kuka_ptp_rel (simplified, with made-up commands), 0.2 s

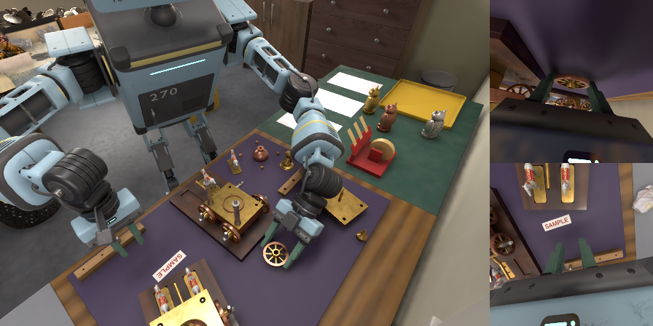R joints 115 54 -80 100 86 -89 33, 552 -293 884, 11 7 -99, 23 -97 -4, 29. L joints 105 10 -82 43 -67 53 -60, 697 -6 789, 15 -69 -71, 98 21 0, 63. Torso joints 345. Base. Camera 929 -213 1399, -62 35 -70, 52 86 -3

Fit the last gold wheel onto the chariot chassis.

L: PTP_REL {A1 0.99, A2 0.91, A3 0.05, A4 1.81, A5 -0.31, A6 0.40, A7 0.19}
L: GRIP(53.8)
